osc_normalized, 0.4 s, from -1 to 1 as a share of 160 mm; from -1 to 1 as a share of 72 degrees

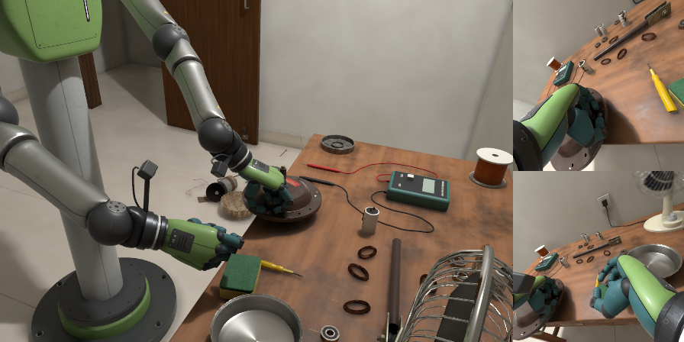R 731 -153 821, 8 86 -51, 100 -7 3, 5, tips 18 33 107, 18 61 108, 6 44 74, -10 40 66, -22 39 59. L 718 17 764, 8 4 -100, -87 -49 -9, 7, tips 17 -31 106, 18 -63 108, 6 -43 74, -10 -40 66, -21 -39 60. Camera 1103 -649 1318, -47 73 -50, 84 54 1

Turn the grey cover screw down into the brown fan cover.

[0.000, 0.001, 0.000, 0.000, 0.000, 0.000, 0.90, 0.000, 0.000, 0.000, 0.000, 0.000, 0.000, 0.000, 0.000, 0.000, 0.000, 0.000, 0.000, 0.000, 0.000, 0.000, -0.002, 0.000, -0.004, -0.001, 0.000, 0.007, 1.00, 0.000, -0.012, 0.000, 0.005, 0.048, 0.001, 0.000, 0.000, 0.000, 0.000, 0.000, 0.000, 0.000, 0.000, 0.000]
